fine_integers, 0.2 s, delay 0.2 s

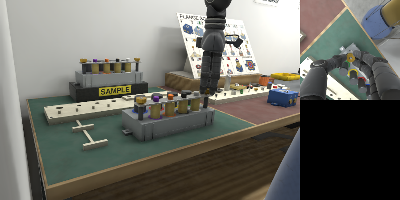R 532 -131 120, 0 0 -100, -72 70 0, 14, tips 0 -20 176, 15 16 177, -15 18 178. Base. Camera 55 386 268, 81 -51 -28, -52 -85 4
53192,-13143,12043,12226,-28902,-11,1448,0,-1997,17613,1517,1647,17708,-1517,1755,17760,0,0,0

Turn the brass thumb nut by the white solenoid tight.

53112,-13062,12129,475,-31424,18,55,0,-1048,17268,1517,991,17477,-1517,916,17476,7,6,-1
